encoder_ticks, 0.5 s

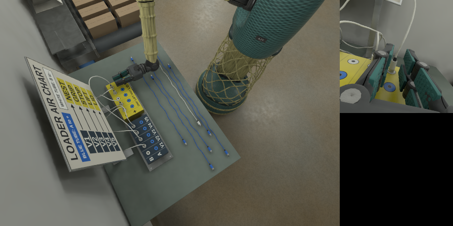R joints 129 51 1 110 -9 78 151, 774 -639 922, 84 -54 0, -54 -84 1, 21. Torso joints 609. Base. Camera 1116 -165 1809, -32 -12 -94, -45 89 4
3510,2627,2065,3304,1943,2935,3762,21,609,0,0,2048

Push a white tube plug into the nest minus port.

3726,2546,1907,3453,2037,2861,3699,34,609,0,0,2048
